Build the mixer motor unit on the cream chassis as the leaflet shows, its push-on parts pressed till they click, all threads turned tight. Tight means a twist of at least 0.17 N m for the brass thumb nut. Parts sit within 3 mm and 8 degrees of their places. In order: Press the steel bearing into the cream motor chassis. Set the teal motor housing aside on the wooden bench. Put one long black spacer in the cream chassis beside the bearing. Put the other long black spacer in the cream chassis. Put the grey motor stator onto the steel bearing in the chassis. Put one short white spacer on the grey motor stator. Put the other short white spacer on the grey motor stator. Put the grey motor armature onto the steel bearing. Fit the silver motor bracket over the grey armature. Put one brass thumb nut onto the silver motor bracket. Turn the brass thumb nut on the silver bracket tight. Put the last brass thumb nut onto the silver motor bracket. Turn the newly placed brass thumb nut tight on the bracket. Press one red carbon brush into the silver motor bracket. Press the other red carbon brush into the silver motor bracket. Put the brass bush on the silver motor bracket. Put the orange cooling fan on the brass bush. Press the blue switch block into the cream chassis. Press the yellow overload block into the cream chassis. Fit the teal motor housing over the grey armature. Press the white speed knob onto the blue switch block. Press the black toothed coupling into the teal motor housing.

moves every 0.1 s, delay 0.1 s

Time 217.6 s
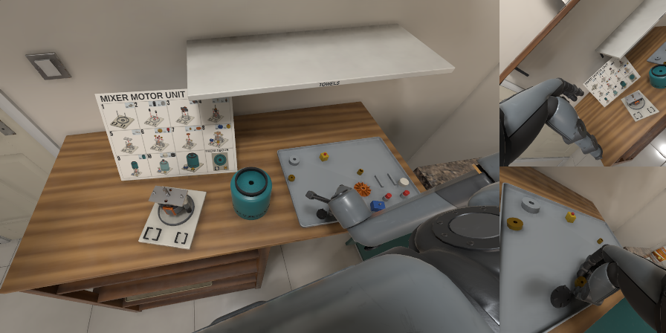C554 R569668332500600500558500581019t517528624i525564625m506564625r487540567e612552298 L395527282500600500500500400096t517513622i529394623m506393625r482393621e377546202 E480554

Rt501511497i500497498m500496498r500500497
Rt502518495i500495498m500493497
Rt501512497i500495499m500495498r500500497
Ri500494499m500494498r500500497
Rr500500497
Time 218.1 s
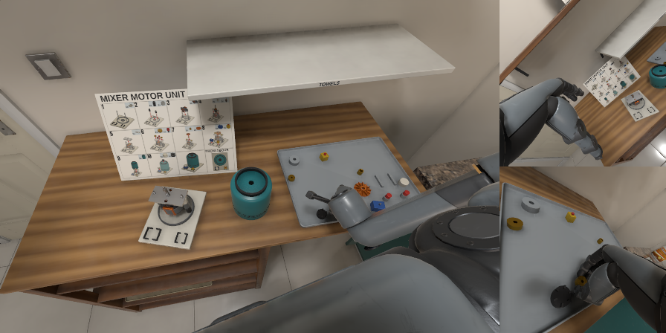C554 R569668332500600500558500581017t517531623i525564624m506564624r487540563e612552298 L395527282500600500500500400096t517513622i529394623m506393625r482393621e377546202 E480554

Rt501511497i499493498r500500497
Rt501512497r500500497
Rm500493498
R500499500t501513496r500501497
R499491502
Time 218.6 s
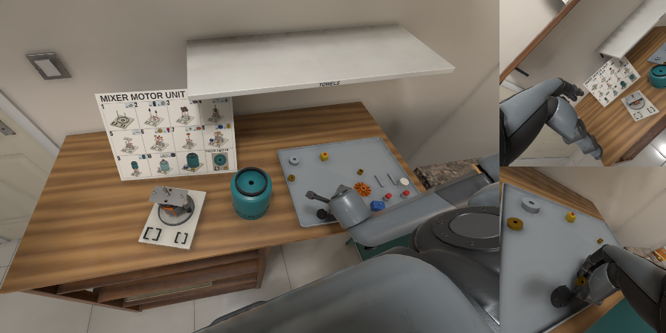C554 R569668332500600500558500581017t517530623i525564624m506563624r487540559e612552298 L395527282500600500500500400096t517513622i529394623m506393625r482393621e377546202 E480554

R497482505500499500500t501514496m500493497
R491473514500497500500i499493498r500501499
R484467523500495500500
R477465528500490500500
R473467528500485500500t501515496i499492498r500501499
